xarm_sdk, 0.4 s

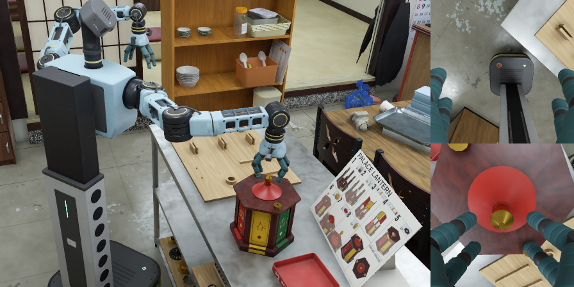R 86 -707 255, 1 0 -100, -24 97 0, 51, tips 18 -34 131, 19 33 131, -19 33 131, -19 -33 131. L 441 92 355, 0 0 -100, 0 -100 0, 112, tips 19 66 131, 19 -66 131, -19 -66 131, -19 66 131. Base. Camera -1129 -1136 1126, 76 40 -52, 49 -87 5
right.set_servo_cartesian([86.0, -707.1, 254.7, -180.0, 0.5, -166.1])
right.set_gripper_position(386)
right.move_thumb(18.5, -34.0, 131.1)
right.move_index(18.6, 32.9, 131.0)
right.move_middle(-18.6, 32.5, 130.9)
right.move_ring(-18.6, -32.6, 131.1)
left.set_servo_cartesian([440.6, 92.4, 354.7, -179.9, 0.1, 0.0])
left.set_gripper_position(850)
left.move_thumb(18.6, 66.1, 131.0)
left.move_index(18.6, -66.1, 131.1)
left.move_middle(-18.6, -66.1, 131.0)
left.move_ring(-18.6, 66.1, 131.0)
base.move(0.0, 0.0, 0.0)

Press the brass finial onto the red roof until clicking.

right.set_servo_cartesian([68.5, -706.0, 325.2, -180.0, 0.5, -166.1])
right.set_gripper_position(521)
right.move_thumb(18.5, -43.5, 131.2)
right.move_index(18.6, 43.0, 131.0)
right.move_middle(-18.6, 42.7, 130.9)
right.move_ring(-18.6, -43.2, 131.0)
left.set_servo_cartesian([440.6, 92.5, 354.6, -179.9, 0.1, 0.0])
base.move(0.1, 0.1, 0.0)
